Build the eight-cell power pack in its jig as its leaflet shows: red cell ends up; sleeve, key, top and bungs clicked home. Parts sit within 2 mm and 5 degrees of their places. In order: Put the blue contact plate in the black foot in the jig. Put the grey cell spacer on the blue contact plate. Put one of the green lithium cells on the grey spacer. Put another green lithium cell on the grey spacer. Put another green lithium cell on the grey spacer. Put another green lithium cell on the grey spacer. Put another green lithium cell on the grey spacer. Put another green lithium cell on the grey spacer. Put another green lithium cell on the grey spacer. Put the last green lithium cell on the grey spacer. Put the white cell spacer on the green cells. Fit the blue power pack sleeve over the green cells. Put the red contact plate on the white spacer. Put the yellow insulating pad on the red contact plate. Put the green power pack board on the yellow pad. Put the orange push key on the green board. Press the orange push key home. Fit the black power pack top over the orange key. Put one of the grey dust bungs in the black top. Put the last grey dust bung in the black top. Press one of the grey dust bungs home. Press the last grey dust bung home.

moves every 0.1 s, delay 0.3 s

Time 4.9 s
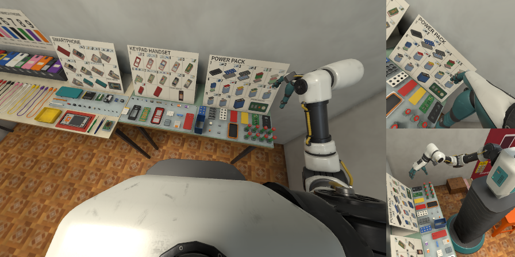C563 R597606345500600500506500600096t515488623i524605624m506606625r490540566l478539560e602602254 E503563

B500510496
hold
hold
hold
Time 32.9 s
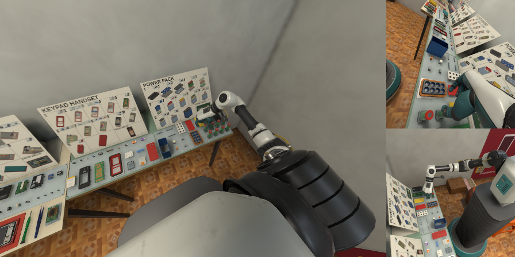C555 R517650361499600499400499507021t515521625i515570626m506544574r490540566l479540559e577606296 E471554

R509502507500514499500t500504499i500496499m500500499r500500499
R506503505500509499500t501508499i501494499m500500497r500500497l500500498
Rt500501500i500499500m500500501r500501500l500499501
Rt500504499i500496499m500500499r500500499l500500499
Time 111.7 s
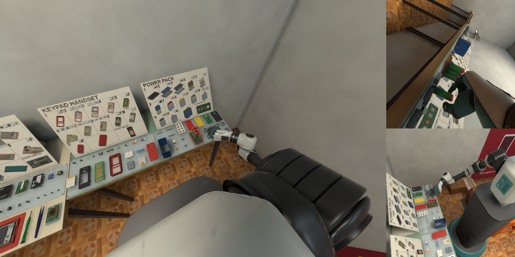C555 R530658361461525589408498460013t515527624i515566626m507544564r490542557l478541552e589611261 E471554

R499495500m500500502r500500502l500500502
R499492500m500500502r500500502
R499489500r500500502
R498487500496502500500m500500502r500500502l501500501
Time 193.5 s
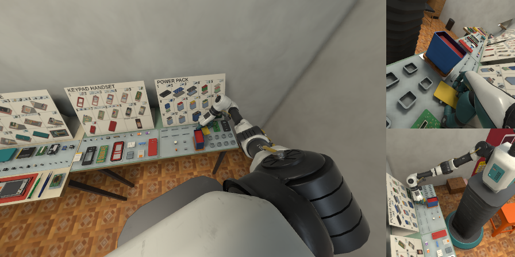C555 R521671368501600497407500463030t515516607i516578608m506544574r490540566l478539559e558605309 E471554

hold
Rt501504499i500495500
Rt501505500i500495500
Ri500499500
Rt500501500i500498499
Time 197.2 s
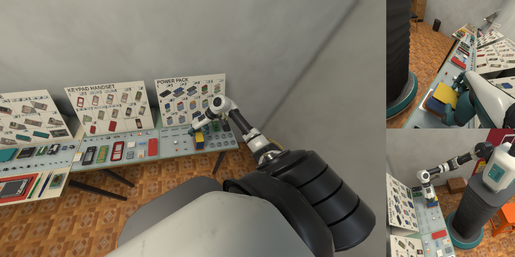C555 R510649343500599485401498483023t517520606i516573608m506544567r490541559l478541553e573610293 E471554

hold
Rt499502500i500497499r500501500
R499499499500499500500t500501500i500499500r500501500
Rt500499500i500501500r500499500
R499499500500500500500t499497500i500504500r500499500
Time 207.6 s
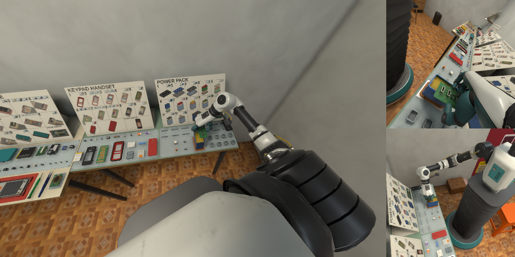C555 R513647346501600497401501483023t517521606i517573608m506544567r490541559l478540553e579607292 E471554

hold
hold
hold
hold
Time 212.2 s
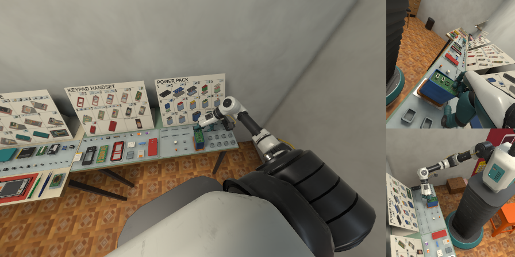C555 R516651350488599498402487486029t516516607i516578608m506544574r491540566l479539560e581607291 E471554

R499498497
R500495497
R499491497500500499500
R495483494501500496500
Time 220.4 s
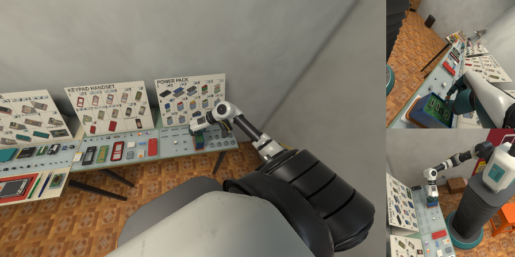C555 R506643342482598512403485482000t515536624i516556626m506544566r490542559l479540553e584608285 E471554

hold
hold
hold
hold
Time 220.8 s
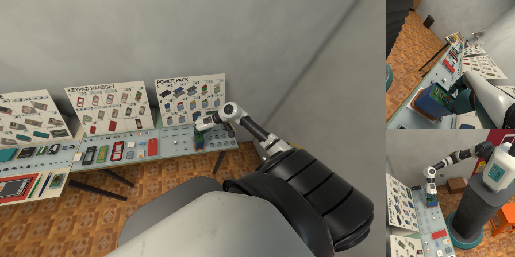C555 R510645344480597514403482481000t515536624i517556626m506545564r490543557l478542551e589604284 E471554

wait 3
R500501500499499505500
R501504501499499509500
R501505501499499507500
R500503500499499503500
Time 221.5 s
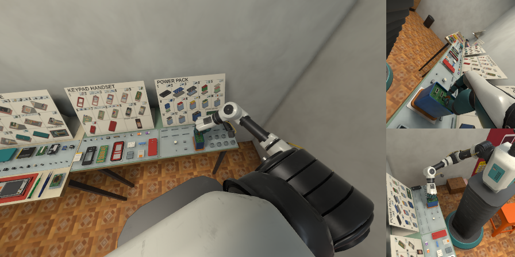C555 R510645344480597514403483482000t515536624i517556626m506545564r490543556l478542551e590604284 E471554

R499500498
R500500498499500499500
R499499499496501494500
R497499501493501489500
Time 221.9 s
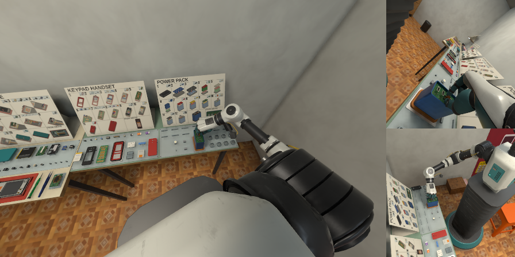C555 R510647344472595512405474480000t515536624i517556626m506545564r490543556l478542551e589605283 E471554

R496498503491501486500
R495499503490501487500t502507499i500491497m500500499
R496499502493501491500t502504499i500494498m500499501r499499501l500500501
Ri500495498m500499502r500499502l500499502
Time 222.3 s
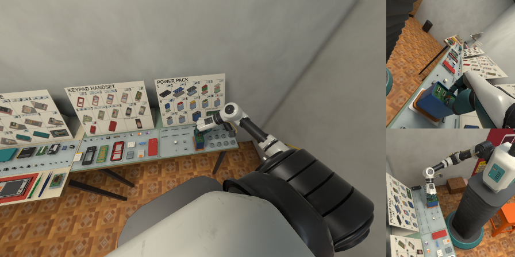C555 R510647344478597508404480482000t515537624i517556626m506545564r490543556l478542551e587606285 E471554

R499499500499500498500m500499503r500499503
Rm500499503l501499502
hold
hold
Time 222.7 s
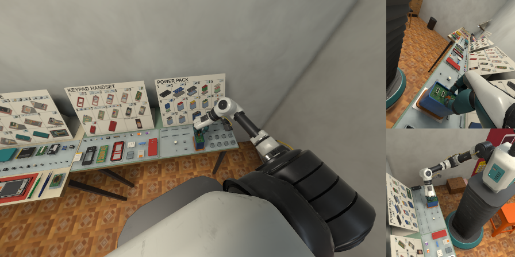C555 R510648344491600499402491484000t516536625i516556626m506544564r490542557l478541552e581608289 E471554

Rt500502499i500497499
Rt499500500i500499500m500500499l500500499
Rt500498500i500502500
Rt500496500i499504500
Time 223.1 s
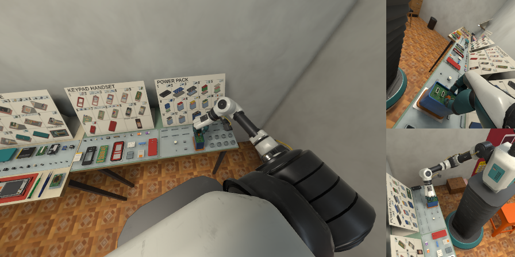C555 R510648344491600498402491484000t516536624i516557626m506543567r490542560l479540554e580608289 E471554

R499497499
R499495499
R500491499
R499489499i500501500
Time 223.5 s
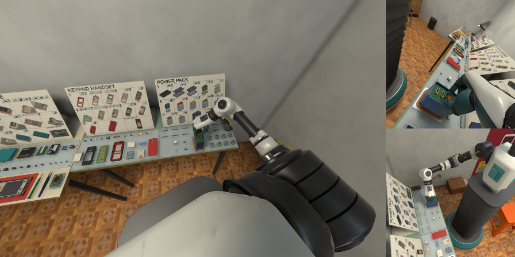C555 R510648344491600498402491484002t516534624i516558626m506544566r490542560l479540553e580608289 E471554

R495489499t500500501i500501500m500500502r500499502l500500502
R491492498500501501500t500501500m500499503r500500502l500500503
R490496498m500498504r500500502
R491498498500501501500m500499504r500500502l500500503
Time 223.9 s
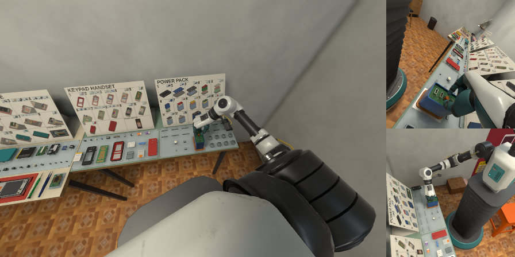C555 R510645344491600498402491484006t516531624i515561626m506544566r490542560l479540553e581607290 E471554

R494499499500500501500t499500500m500500502
Rm500500502r500500502
Rm500501502r500500502l500500501
Rl500500501
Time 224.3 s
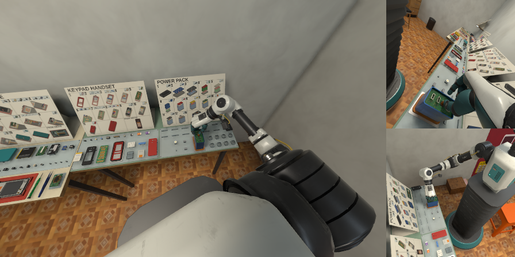C555 R507644344490600498402490485004t516532624i515562626m507542570r490542562l478540556e580608290 E471554

hold
R499500499m500501502r500499501
R499502499l501499501
R499504499501500500500r500499501
R499505499
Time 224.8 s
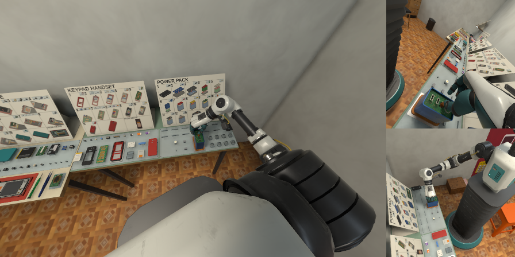C555 R506644344490599498402489485005t515532625i515562626m507543573r490541564l478540558e579608290 E471554

R499506499
R499507499
hold
R499504500
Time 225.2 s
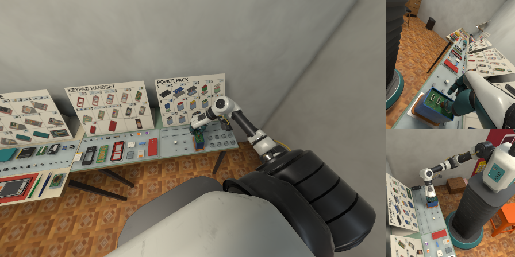C555 R506645344489599499402489485005t515533624i515562626m507544575r490540566l479539559e579609290 E471554

R499500500
R499495500t500497501
R496490499t499497501
R490485498t500498500
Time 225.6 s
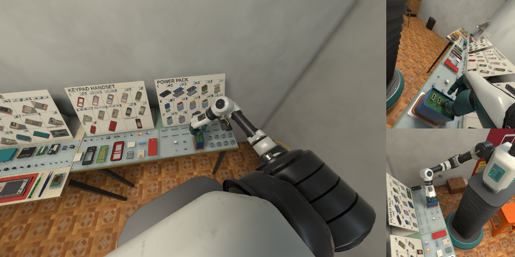C555 R506645344490599499402490485004t515534624i515562626m507544575r490540566l479539559e579609290 E471554

R488486498t500501500
R491491498
Rt500501500
hold
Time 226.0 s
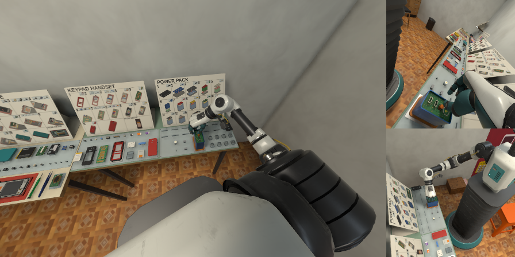C555 R504641343490599499402489485007t515531625i515562626m507544575r490540566l479539559e579609290 E471554

hold
R490505500500505499500t500494500i500505500
R480511499500511498500
R469517498499516497500
R465521498499518496500
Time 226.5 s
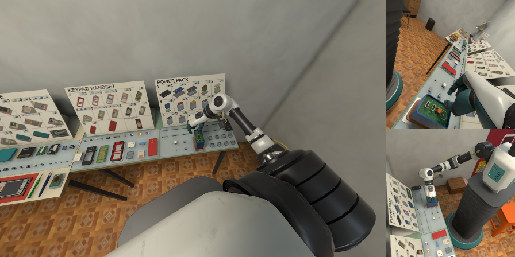C555 R503640343489599499402489485005t515532625i515562626m507544575r490540566l479539559e577609291 E471554

R463524499500519496500
R463525500500519496500
R464525499500519496500
R465525499500518497500
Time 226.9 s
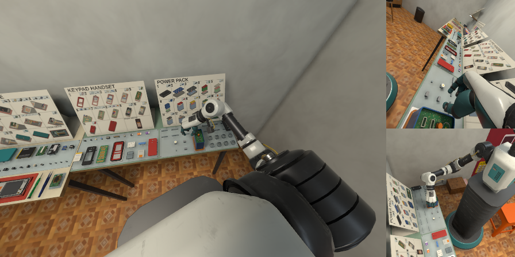C555 R493647343493600499400493503013t515527625i516566626m507544575r490540566l479539559e569616287 E471554

R472521499500515497500
R481517499500510498500
R491509499
hold
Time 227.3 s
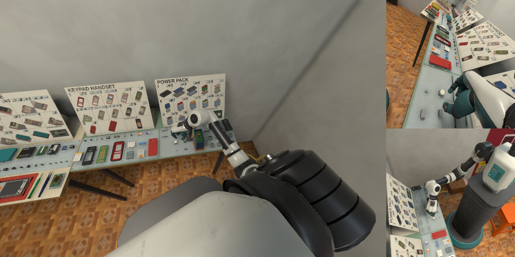C555 R480657343498600500404498528013t515527625i516566626m507544575r490540566l479539559e554623281 E471554

R500499499501500500500
hold
hold
R499504499
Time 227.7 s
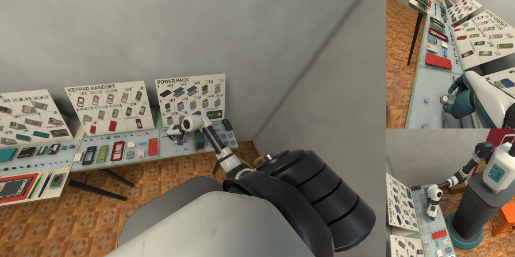C555 R475662343500600499407500537013t515527625i516566626m507544575r490540566l479539559e548625278 E471554

R499510499
R499512499
R500509499
hold
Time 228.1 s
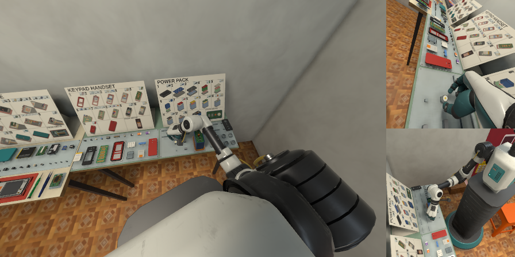C555 R475662343500600500407500537013t515527625i516566626m507544575r490540566l479539559e548625278 E471554

hold
hold
Rt500506500i500494500
hold
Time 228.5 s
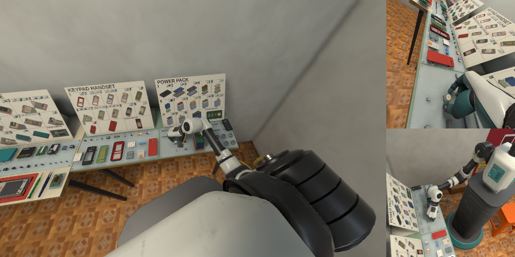C555 R475666343500600500407500537013t515527625i516566626m507544575r490540566l479539559e548625277 E471554

Rt500506500i500493500
Rt500505500i501493500
Rt500504499i500494499m500500499
Rt501508497i502491496m500500497r500500498l500500498
Ri501492496r500500497
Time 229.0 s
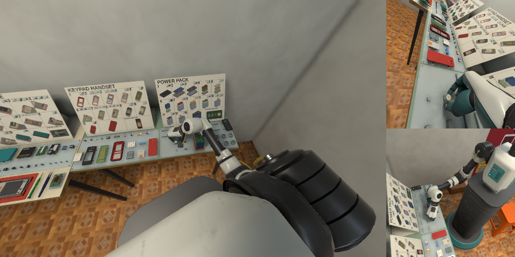C555 R475666343500600500407500537007t515531625i515562626m507544575r490540566l479539559e548625277 E471554

R499498500t501512497i502490497m500500497l501500497
R499495500t501511498m500500497r500500497
R499491499m500500497r500500497l501501498
R501487499i501489497m500500497l500500498
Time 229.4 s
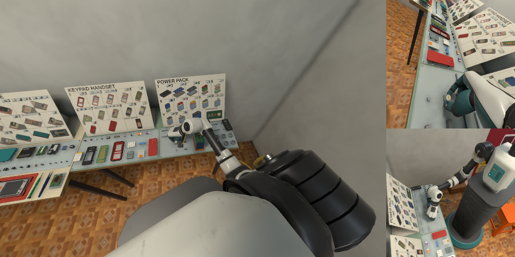C555 R475666343500600500407500537006t515531624i516560625m507544572r490540564l479539558e548625277 E471554

R508483501502500500500m500500497r500500497l500500498
R517479503503500501500
R528472504505500501500m500500497r499501498l500501498
R537465505506500501500
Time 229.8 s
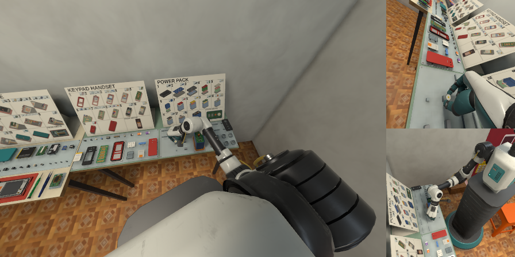C555 R476664343500600500407500537005t515532625i516560626m507544569r491540561l479540555e549625277 E471554

R543461505508500501500
R545463505508499501500m500500499r500501499l500501499
R546472506508499501500
R546483507508499501500
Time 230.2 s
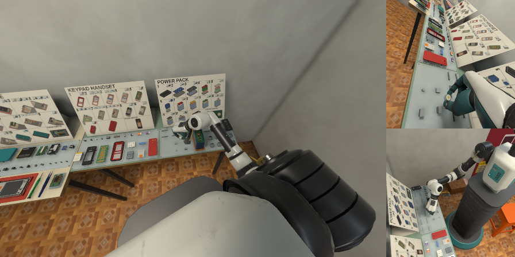C555 R485654345499600506407497537005t515532625i515560626m507544566r490541558l479540553e561621280 E471554

R536498505506500501500
R522507503504500501500
R509508501502500500500
R502503501
